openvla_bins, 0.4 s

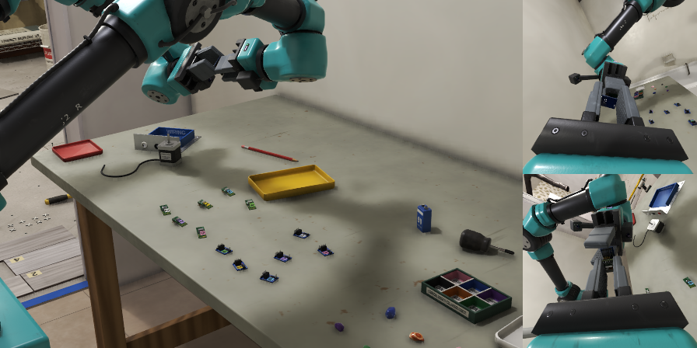R -67 -207 1547, -76 1 65, 54 56 63, 14. L -99 -225 1570, 60 -13 -79, -39 82 -43, 25. Camera 660, -4 -93 -38

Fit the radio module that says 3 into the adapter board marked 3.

124 127 133 128 128 128 1 128 128 128 128 128 128 0
